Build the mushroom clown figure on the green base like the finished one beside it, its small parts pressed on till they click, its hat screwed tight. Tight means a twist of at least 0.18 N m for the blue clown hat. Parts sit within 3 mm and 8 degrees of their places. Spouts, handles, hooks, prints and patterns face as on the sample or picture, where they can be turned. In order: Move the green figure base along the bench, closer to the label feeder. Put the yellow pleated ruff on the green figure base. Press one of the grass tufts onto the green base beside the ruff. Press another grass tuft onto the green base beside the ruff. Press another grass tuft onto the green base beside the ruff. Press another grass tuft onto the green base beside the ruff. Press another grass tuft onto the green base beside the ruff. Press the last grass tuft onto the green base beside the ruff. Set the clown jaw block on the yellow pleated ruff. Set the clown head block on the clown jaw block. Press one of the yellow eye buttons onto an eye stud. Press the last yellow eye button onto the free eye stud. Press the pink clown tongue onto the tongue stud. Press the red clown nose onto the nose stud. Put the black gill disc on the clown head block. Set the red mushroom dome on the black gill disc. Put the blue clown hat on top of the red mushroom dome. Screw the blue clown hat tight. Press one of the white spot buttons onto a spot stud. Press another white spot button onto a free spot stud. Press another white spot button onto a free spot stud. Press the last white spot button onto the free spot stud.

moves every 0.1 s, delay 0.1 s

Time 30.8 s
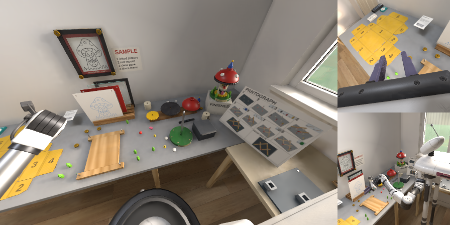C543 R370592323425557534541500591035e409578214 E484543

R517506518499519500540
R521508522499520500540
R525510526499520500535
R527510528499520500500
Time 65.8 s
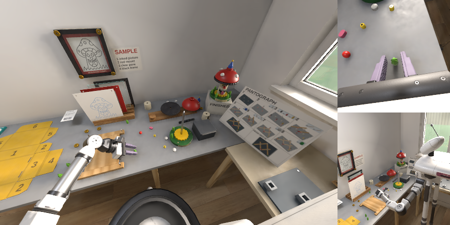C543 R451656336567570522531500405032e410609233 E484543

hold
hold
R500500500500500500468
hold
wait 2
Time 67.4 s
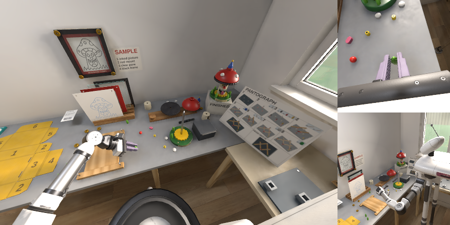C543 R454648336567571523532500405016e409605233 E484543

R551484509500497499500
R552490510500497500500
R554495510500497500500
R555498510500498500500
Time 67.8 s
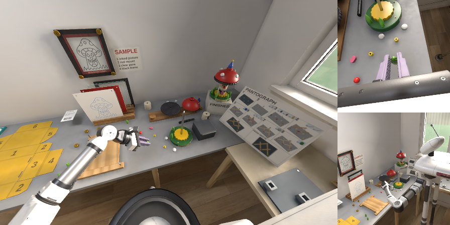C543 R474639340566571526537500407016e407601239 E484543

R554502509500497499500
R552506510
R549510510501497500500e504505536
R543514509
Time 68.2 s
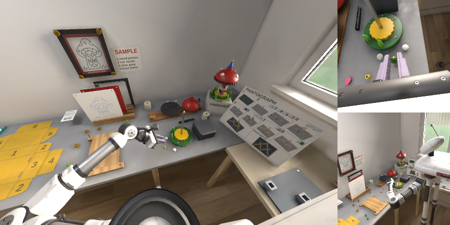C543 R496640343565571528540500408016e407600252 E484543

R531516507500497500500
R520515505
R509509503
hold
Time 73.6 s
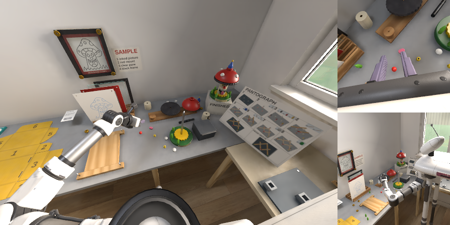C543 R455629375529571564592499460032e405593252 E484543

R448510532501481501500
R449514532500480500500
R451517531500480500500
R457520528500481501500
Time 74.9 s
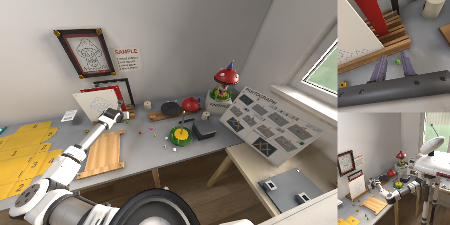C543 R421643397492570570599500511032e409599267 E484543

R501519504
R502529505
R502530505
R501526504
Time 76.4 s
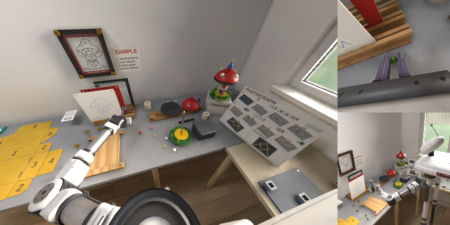C543 R421657400492570571599500511016e412607269 E484543

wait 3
R500490500500501500500
R502480500500503500500
R508472499500509500500
R516473498500515500500
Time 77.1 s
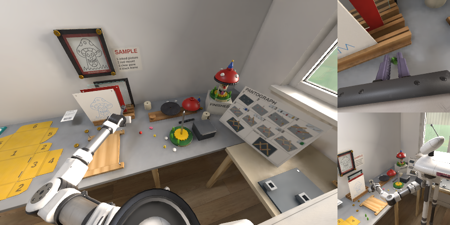C543 R422653400493570571600500509016e411605269 E484543

R524475497500519499500
R531478496500520499500
R537482495500520500500
R541485494500520500500
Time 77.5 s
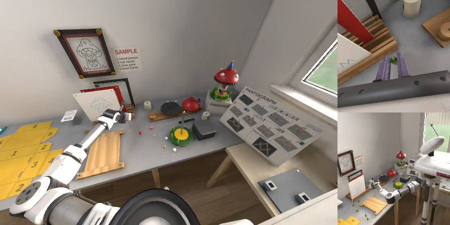C543 R430644398510570570599500486016e409598268 E484543

R545488494499520500500
R546490493499520499500
R548493492500520499500
R548494491500520499500
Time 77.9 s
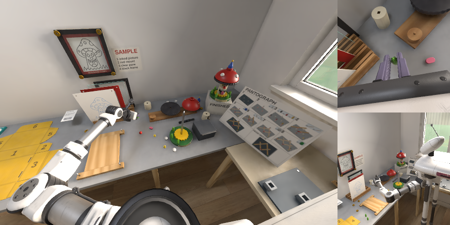C543 R447638395528571565592500460016e409596270 E484543

R550495491500520500500
R550496492500520500500
R550499491500520500500
R550500491500520500500
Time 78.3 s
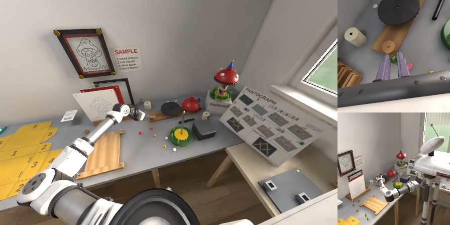C543 R467636392545571555577500437016e411597274 E484543

R550501490499520500500
R550501490499519499500
R550503490500519499500
R548505490500520500500
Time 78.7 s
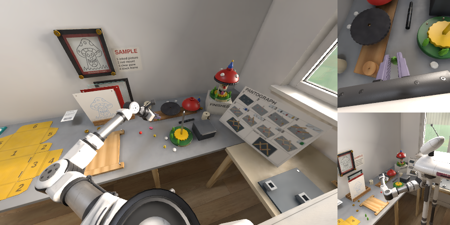C543 R484636388556571542560500420016e414599282 E484543

R547506491500520500500
R545507491500520500500
R543510491500520500500
R540511491500520500500
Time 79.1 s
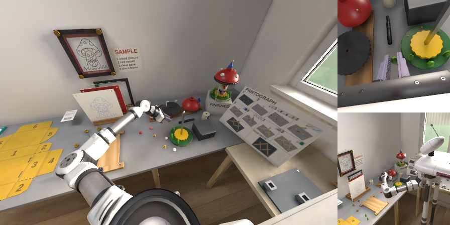C543 R506639383567571523533500406016e420602292 E484543

R535513492500519500500
R528514493500517500500
R519513496500513500500
R511510498500509500500
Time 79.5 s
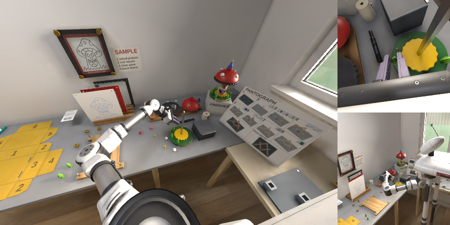C543 R520644380570571505507500400016e429605301 E484543

R505506499500505500500
R502502499
hold
hold
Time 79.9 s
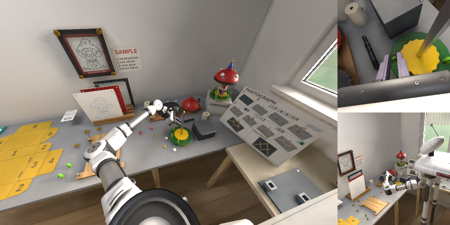C543 R523646379571571499498500400016e432606304 E484543

hold
R508502500
R517503500
R521504500499500501500
R517504500
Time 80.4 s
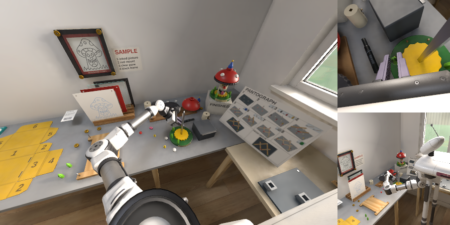C543 R527647379571571499499500400016e433606305 E484543

R509505500
R504506500
R500507500
R500507500
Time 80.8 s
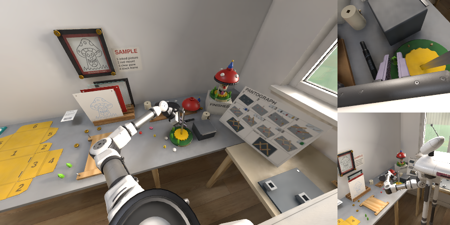C543 R530649379570571499499499400016e435607308 E484543

R499507500
R500507500
R500509500
R500509500
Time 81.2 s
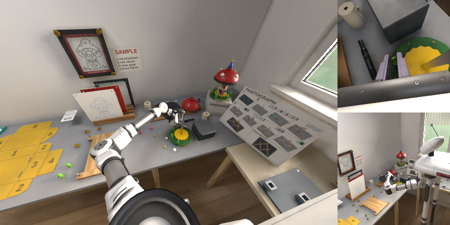C543 R530652379570571499499500400016e435608307 E484543

hold
hold
R500506499
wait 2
R500508499
R500510499
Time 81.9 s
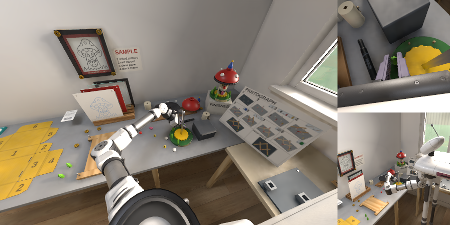C542 R530652380571571499499500400016e436609307 E484543

hold
hold
hold
R500506499
R500503499
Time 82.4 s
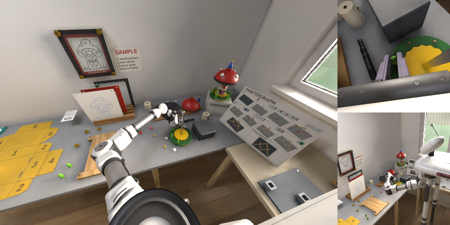C542 R530653380571570499499500400016e436609307 E484543

R500500499
R500498499
hold
hold
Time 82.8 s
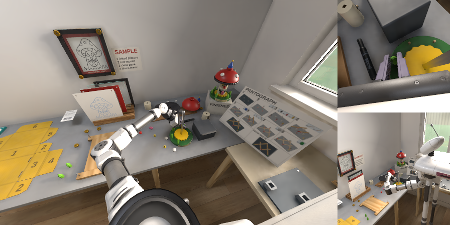C543 R530653379570571499499500400016e436608307 E484543

R500497499500500500510
R500497499500500500509
hold
hold
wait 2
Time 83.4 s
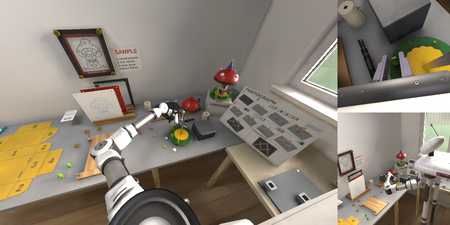C543 R530652379570571500499500400024e435608307 E484543

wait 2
E508500
E532500
E565500
E595500
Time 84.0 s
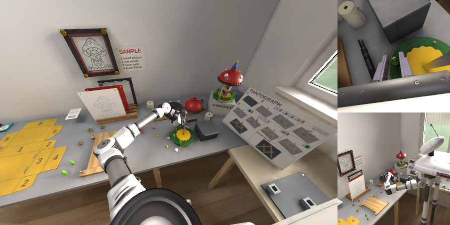C543 R539652377570571496494500400024e440608310 E487543

E608500
E599500
E570500
hold
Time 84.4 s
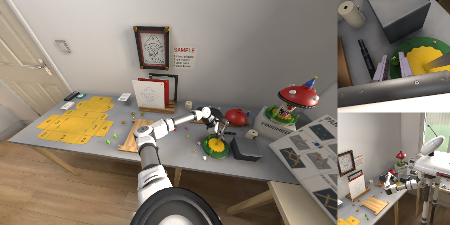C543 R589652354564571471459500409024e473608326 E508543

hold
hold
hold
hold
hold
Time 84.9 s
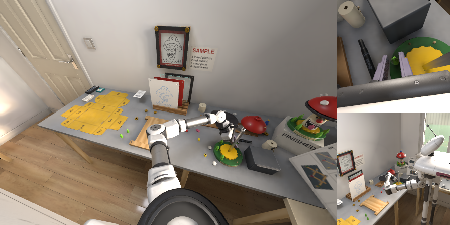C543 R605652340560571463447500415024e486608329 E516543

R494491502500501501508
R489480505
R485469509500500500500
R483467510499498500500
R473469512500494500500
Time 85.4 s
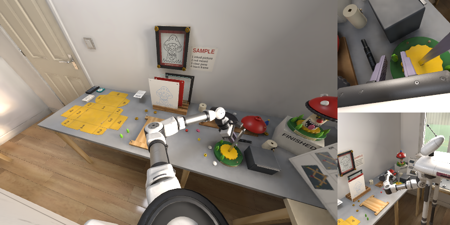C543 R602646342559572463447500415032e484605329 E516543

R462472513500489500500
R452478513500487500500
R447483512500488500500
R444489511500489500500
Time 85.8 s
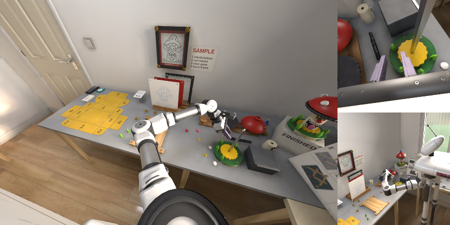C543 R590635347562572469456500410032e469600326 E516543

R443491510499489499500
R442493510499490499500
R442494509500490500500
R442496509500490501500
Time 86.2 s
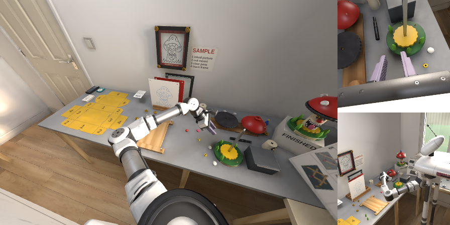C543 R565630352568571480472500404032e450599315 E516543

R442497509500491500500
R442497509500491500500
R442498509500491500500
R441499508499491500500
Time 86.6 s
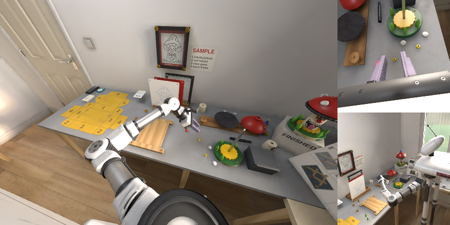C543 R542629356570571490485501401032e436600300 E516543

R441500509499491500500
R441501509500491500500
R442501508500491500500
R441501508500491500500
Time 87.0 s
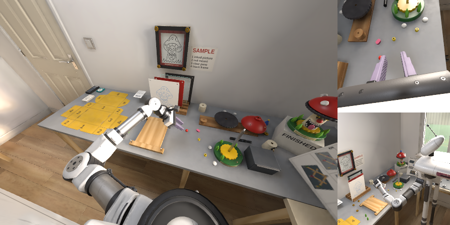C543 R519629359570571499498500400032e426600286 E516543

R441502508500491501500
R441503509500490501500
R442503509500490500500
R441503509500490500500
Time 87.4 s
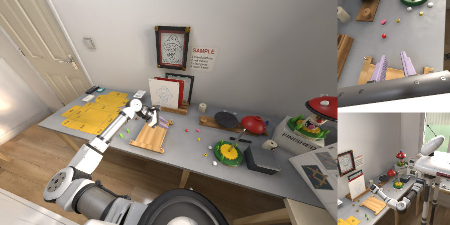C543 R495629363570571508511500401032e421601275 E516543

R441504508500491500500
R441505508500490500500
R442507508500490500500
R441508509500489500500
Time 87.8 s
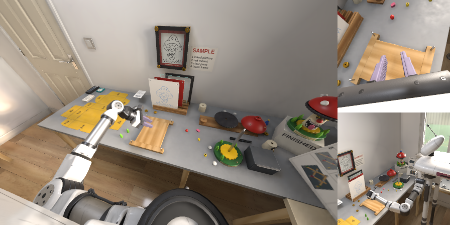C543 R472631367569571517524500403032e419601268 E516543

R441508509500489501500
R441509509500488501500
R442511509500488501500
R446515510500487500500
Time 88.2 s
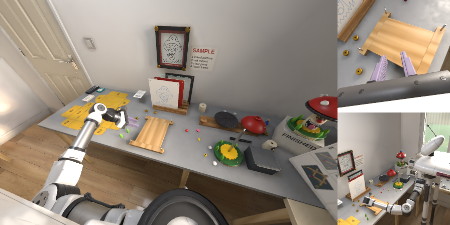C543 R448634370565571527539500408032e418601265 E516543

R452518510500486500500
R467518509500488500500
R482515506500490500500
R494509504
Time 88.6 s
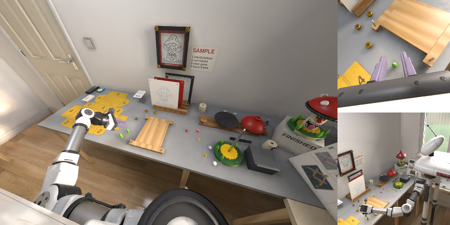C543 R429640374560571538554500416032e419602265 E516543

R498504501
hold
hold
hold
R502509501
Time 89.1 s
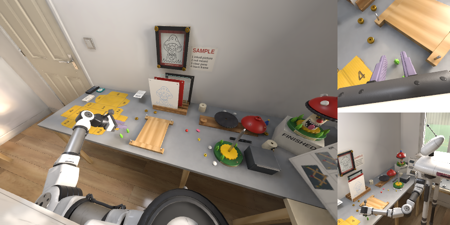C543 R428643375558571541558500419032e419603264 E516543

R503519502
R505528504
R504530504
R503526502
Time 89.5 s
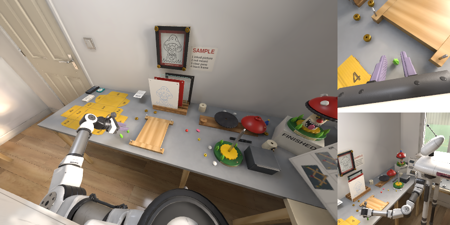C543 R429650376558570541558500419032e420606265 E516543

R501519500
R501510500
hold
hold
